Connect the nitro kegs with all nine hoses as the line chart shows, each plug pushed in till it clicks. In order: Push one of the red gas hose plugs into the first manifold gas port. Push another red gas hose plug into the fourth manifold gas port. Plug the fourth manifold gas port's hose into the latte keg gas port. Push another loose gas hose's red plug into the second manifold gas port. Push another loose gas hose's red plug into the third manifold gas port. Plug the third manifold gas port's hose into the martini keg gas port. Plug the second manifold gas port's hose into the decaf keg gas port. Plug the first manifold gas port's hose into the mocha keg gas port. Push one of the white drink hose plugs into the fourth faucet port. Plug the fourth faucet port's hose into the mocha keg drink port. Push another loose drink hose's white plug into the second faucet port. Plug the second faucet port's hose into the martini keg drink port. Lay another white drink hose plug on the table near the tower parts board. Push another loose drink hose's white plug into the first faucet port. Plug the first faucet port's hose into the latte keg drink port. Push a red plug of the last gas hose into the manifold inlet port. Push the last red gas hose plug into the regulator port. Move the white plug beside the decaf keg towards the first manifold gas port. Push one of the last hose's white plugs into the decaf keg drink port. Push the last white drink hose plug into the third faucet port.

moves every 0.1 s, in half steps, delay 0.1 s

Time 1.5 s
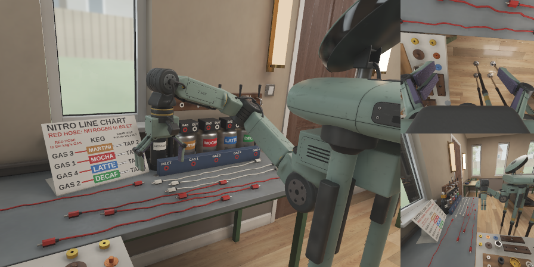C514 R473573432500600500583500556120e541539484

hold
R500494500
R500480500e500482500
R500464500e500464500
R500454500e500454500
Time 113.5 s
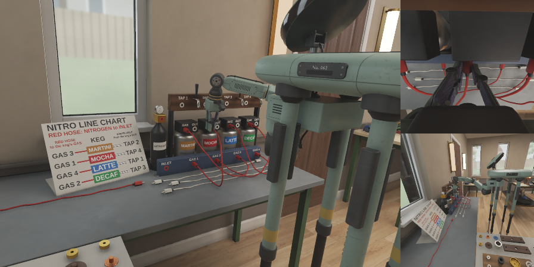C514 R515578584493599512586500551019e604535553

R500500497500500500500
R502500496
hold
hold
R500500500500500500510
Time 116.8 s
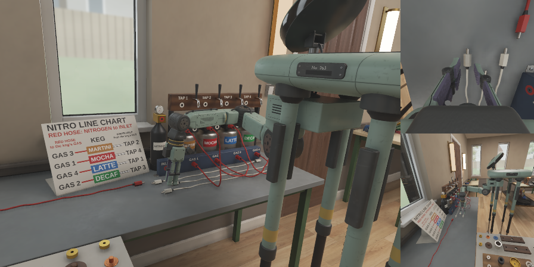C514 R472617502488599492445500583029e553558560

hold
hold
R500512500
R500526500500502500500
R500540500
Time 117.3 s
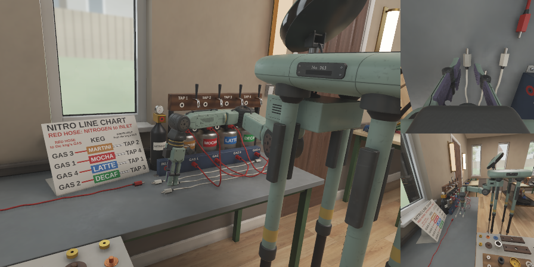C514 R472618503488599492444500583029e553558560

R502544499
R502536499
R500524500
R500512500
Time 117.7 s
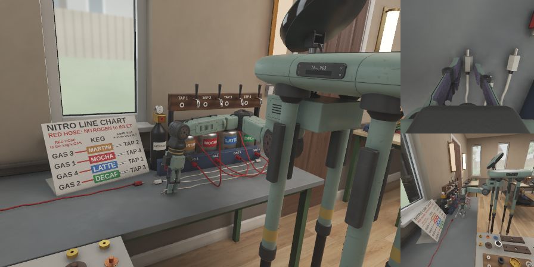C514 R472627502488599492445500584029e553563560

R500506500e500494500
hold
hold
R500506500500500500471
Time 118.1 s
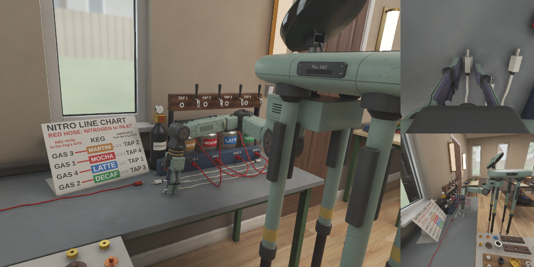C514 R472628502489599492445500584029e552563560

hold
hold
hold
hold
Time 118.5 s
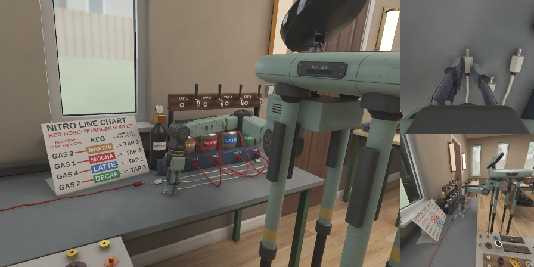C514 R472628502489599492445501584020e552563560

hold
hold
hold
R497502502
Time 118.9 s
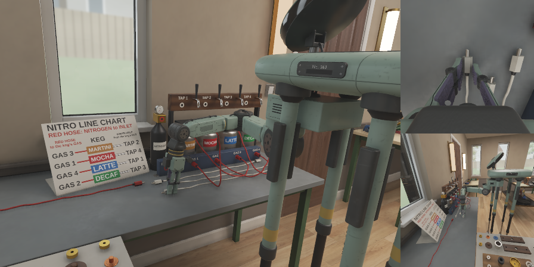C514 R472628502489599492445501584019e552563560

R496488501500500503500
R495468494499500506500
R493434483497500510500
R488410474494500512500e502470499
